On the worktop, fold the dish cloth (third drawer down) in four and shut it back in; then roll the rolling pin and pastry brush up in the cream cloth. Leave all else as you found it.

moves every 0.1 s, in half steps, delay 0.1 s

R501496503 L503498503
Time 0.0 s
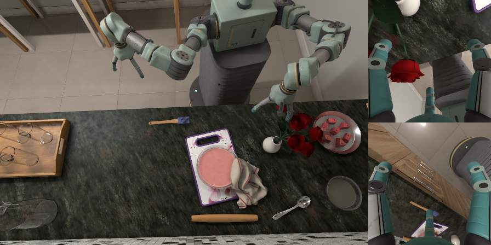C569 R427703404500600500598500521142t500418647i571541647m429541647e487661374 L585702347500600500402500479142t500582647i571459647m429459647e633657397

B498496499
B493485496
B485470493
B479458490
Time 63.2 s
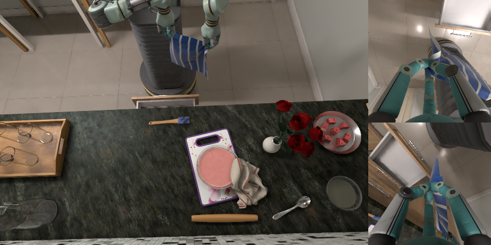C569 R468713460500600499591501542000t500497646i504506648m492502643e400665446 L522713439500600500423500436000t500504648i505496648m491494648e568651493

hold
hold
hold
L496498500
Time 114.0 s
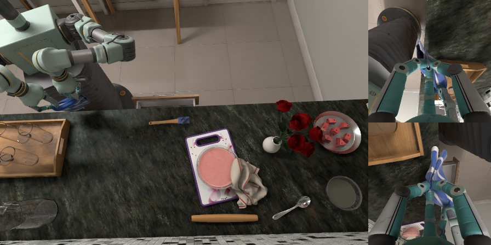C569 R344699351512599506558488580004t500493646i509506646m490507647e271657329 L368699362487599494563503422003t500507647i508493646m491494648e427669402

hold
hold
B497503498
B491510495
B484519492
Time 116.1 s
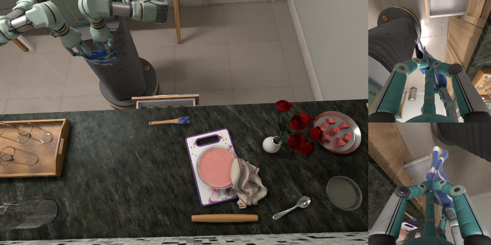C569 R370699422513599503574488566004t500493646i509506646m490507647e293657415 L396699427486599497545504411003t500506647i508493646m491494648e461669454

B494507497
B498506498
B499512497
B499522495
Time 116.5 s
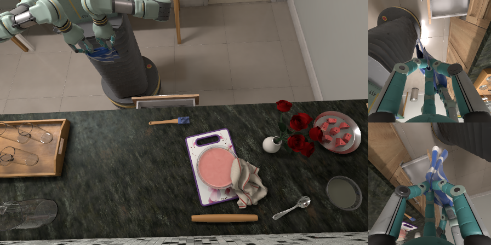C569 R371699425514599503575488565004t500493646i509506646m490507647e297657421 L397699430487599498544504410003t500506647i508493646m491494648e465669457

B497532493
B496542491
B495549488
B495556487
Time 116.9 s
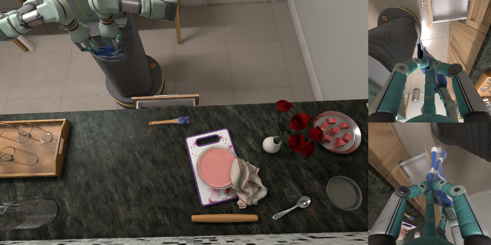C569 R383699429514599503576488564004t500493646i509506646m490507647e310657427 L409699434487599498542504409003t500506647i508493646m491494648e479670459

B494560486
B494565485
B494567484
B494569484
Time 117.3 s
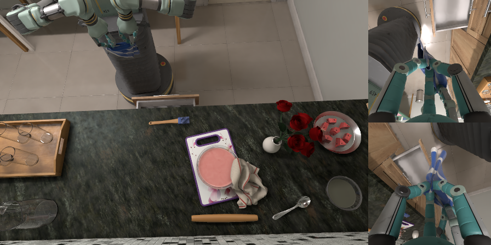C569 R401699434514599502578488561004t500493646i509506646m490507647e325657434 L427699438486599498539504408003t500506647i508493646m491494648e495669460

B494568484
B494567484
B494564485
B495560486
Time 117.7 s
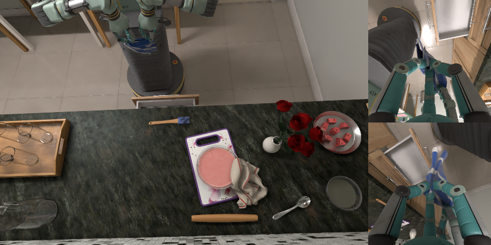C569 R424699440514599501581488557004t500493646i509506646m490507647e348657443 L450699442486599499534504406003t500506647i508493646m491494648e519669461

B495554488
B496547489
B496539491
B497531493
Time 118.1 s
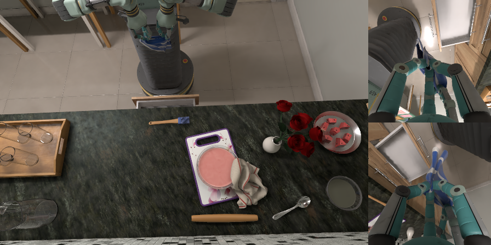C569 R443699444513599501583488554004t500493646i509506646m490507647e366657449 L470699445486599499531504405003t500506647i508493646m491494648e539669461

B498521495
B499511497
hold
hold
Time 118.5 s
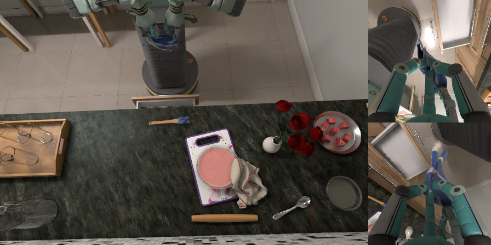C569 R451699445513599501584488553004t500493646i509506646m490507647e374657452 L478699446486599500529504404003t500506647i508493646m491494648e546669461

hold
hold
hold
hold
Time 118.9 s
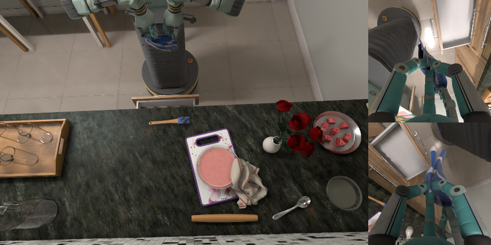C569 R450699445514599501584488553004t500493646i509506646m490507647e375657452 L476699446486599500529504404003t500506647i508493646m491494648e547669461

hold
hold
hold
R499500504 L499500504
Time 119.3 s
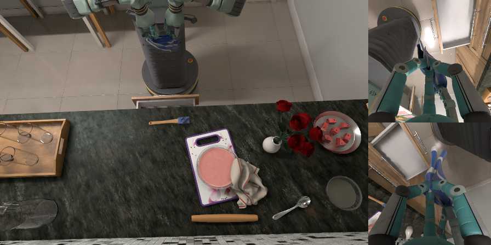C569 R451699445514599501584488553004t500493646i509506646m490507647e375657452 L477699446486599500529504404003t500506647i508493646m491494648e547669461

R499510502e501514498 L499510502e500514500
R499524502e501530498 L499524502e500528500
R499542502e501546498 L499542502e500546500
R499558502e499560497 L499558502e501560498
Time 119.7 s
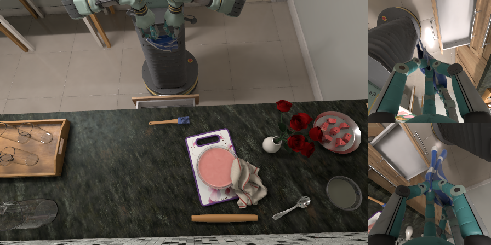C569 R451701445514599501584488553004t500493646i509506646m490507647e375658452 L477701446486599499529504404003t500506647i508493646m491494648e547671461

R499562502e499564497 L499562502e501564498
R499564504e499564497 L499562502e501564498
R499558504e499562497 L499558504e500560500
R499556504e500560500 L500554504e500558500
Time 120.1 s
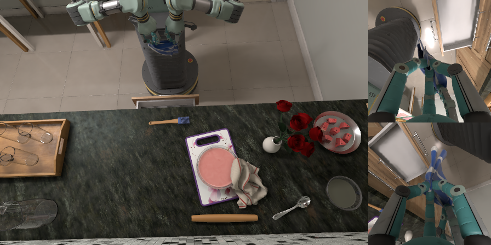C569 R451710445514599501584488553004t500493646i509506646m490507647e375667451 L477710446486599500529504404003t500506647i508493646m491494648e547680461

R499556502e500560500 L500556504e500560500
R499556502e500562500 L499556502e500562500
R499558502e500562500 L499558502e498562499
R499558502e501564498 L499558502e498562499
